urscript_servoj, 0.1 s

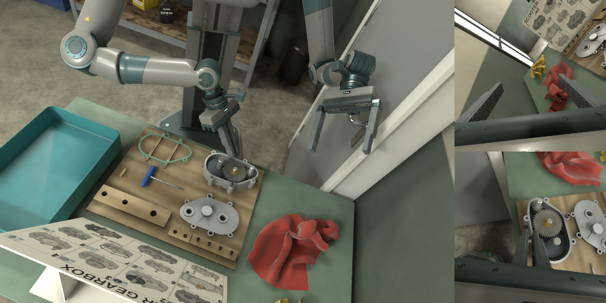R joints 48 23 -77 113 -144 72 32, 534 58 74, 32 41 -85, 78 -62 0, 8. L joints 8 27 4 128 38 -63 132, 643 288 268, 88 -32 -36, -48 -55 -68, 128. Torso joints 814. Base. Camera 1041 -102 757, -58 17 -79, 4 98 18
servoj([0.8310, 0.4010, -1.3402, 1.9734, -2.5177, 1.2585, 0.5550]) # right
rq_move(239) # right
servoj([0.1355, 0.4683, 0.0652, 2.2336, 0.6614, -1.1053, 2.2971]) # left
rq_move(0) # left
set_torso([0.814])
set_base([0.000, 0.000, 0.0000])

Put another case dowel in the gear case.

servoj([0.8254, 0.3986, -1.3431, 1.9618, -2.5205, 1.2491, 0.5509]) # right
rq_move(255) # right
set_base([0.000, 0.000, 0.0001])
